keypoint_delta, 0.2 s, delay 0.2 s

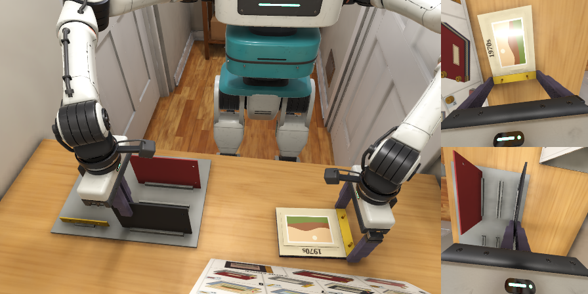R -213 579 325, 0 100 0, -11 0 -99, 6. L 282 660 308, 0 100 0, 5 0 100, 119. Base. Camera 686, -1 76 65, 100 2 0

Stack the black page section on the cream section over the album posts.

R501414500500499494501500506 L500488500501500509500499492 B500500500
